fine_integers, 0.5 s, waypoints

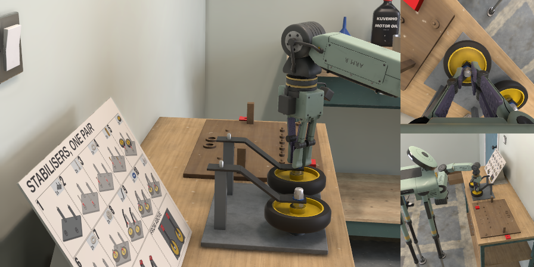R 601 129 104, 0 0 -100, -57 82 0, 16. Base. Camera 785 1391 551, 2 -95 -30, -100 -2 0
60126,12925,10443,-9431,29943,-11,1617,0,0,0

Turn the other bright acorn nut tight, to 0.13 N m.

60050,12844,10433,6826,30698,-22,2637,-15,2,1
